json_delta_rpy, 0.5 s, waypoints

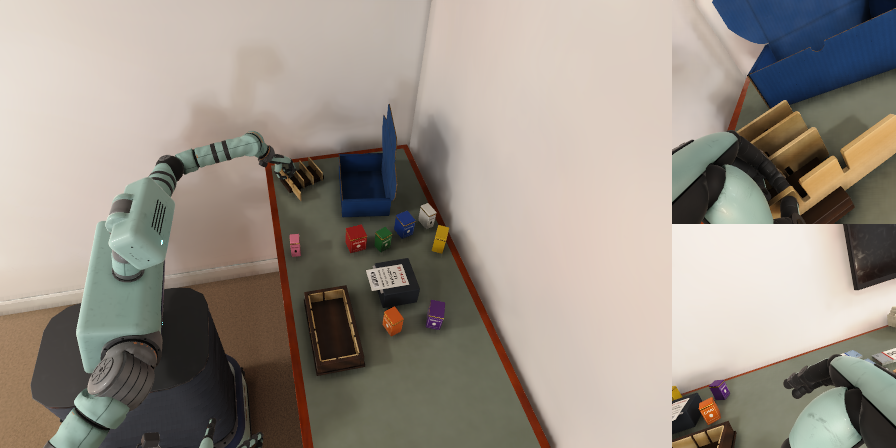R 313 -389 1040, 43 77 -46, 87 -49 0, 81, tips 13 -10 103, 18 89 104, 3 90 105. L 524 563 796, 9 -26 -96, -94 -34 0, 0, tips 15 -31 90, 16 -44 92, 6 -36 57. Base. Camera 452 -696 1956, 13 65 -75, 98 -20 0

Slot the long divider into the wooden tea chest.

{"right": {"position": {"x": 0.1, "y": 0.3, "z": 0.0}, "rotation": {"roll": 0.0, "pitch": 0.1, "yaw": 0.0}}, "left": {"position": {"x": -0.1, "y": -0.2, "z": 17.0}, "thumb": {"thumb_x": 1.2, "thumb_y": -7.2, "thumb_z": -4.2}, "index": {"index_x": 2.4, "index_y": 7.9, "index_z": -5.2}, "middle": {"middle_x": -0.1, "middle_y": -1.0, "middle_z": -4.2}}, "base": {"forward": -0.1, "left": 0.0, "turn_left": 0.0}}
